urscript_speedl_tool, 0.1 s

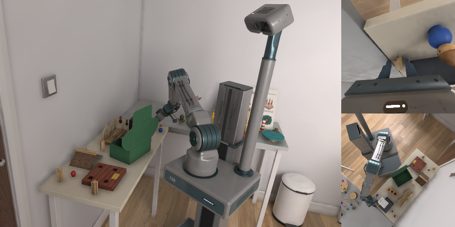R -49 741 1664, -55 80 24, -40 0 -92, 38. Base. Camera 758, 3 37 93, 100 -9 0

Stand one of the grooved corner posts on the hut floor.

speedl(in_tool([0.006, -0.004, 0.004, 0.00, 0.00, 0.00]), a=5)
rq_move(255)
set_base([0.000, 0.000, 0.00])
